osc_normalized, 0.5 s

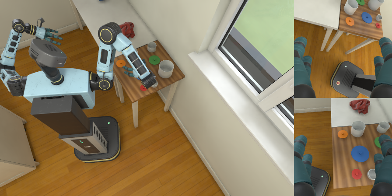R 186 -412 1147, 81 28 -52, 33 -95 -1, 112, tips 19 -66 131, 19 66 131, -19 66 131, -19 -66 131. L 468 90 1135, 13 -77 -63, -83 -43 36, 112, tips 19 66 131, 19 -66 131, -19 -66 131, -19 66 131. Base. Camera -503 -384 2125, 43 -8 -90, -10 -99 4

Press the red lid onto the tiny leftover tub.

[0.000, -0.001, 0.000, 0.000, 0.000, 0.000, -1.00, 0.000, 0.000, 0.000, 0.000, 0.000, 0.000, 0.000, 0.000, 0.000, 0.000, 0.000, 0.000, -0.001, 0.000, 0.001, 0.000, 0.000, 0.000, -1.00, 0.000, 0.000, 0.000, 0.000, 0.000, 0.000, 0.000, 0.000, 0.000, 0.000, 0.000, 0.000, 0.295, 0.228, -0.107]
